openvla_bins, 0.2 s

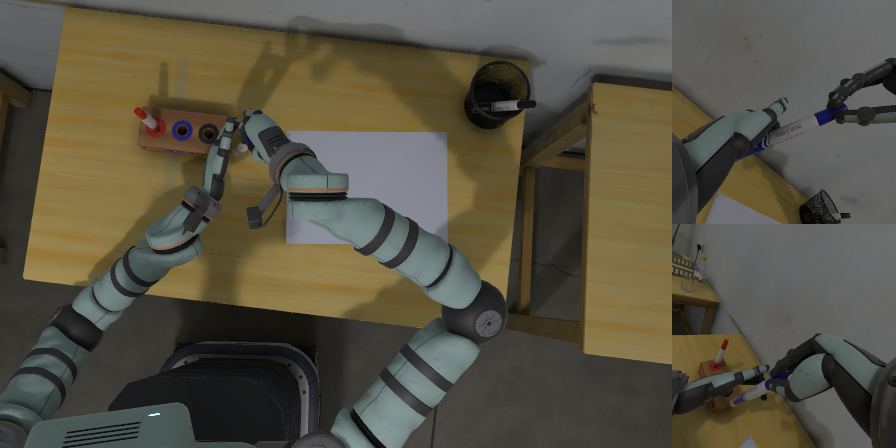R -125 -122 1107, -32 -1 95, -36 -92 -13, 4, tips 13 30 104, 20 43 105, 5 49 105. L -114 -121 1189, 95 -30 -5, 28 94 -17, 0, tips 54 -80 67, 20 -68 88, 4 -70 94. Base. Camera 1398, 0 -9 -100

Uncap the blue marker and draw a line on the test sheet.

128 128 128 128 128 128 0 128 128 128 128 128 128 128 128 128 132 129 127 128 128 128 0 128 128 128 128 128 128 128 128 128 128 128 128
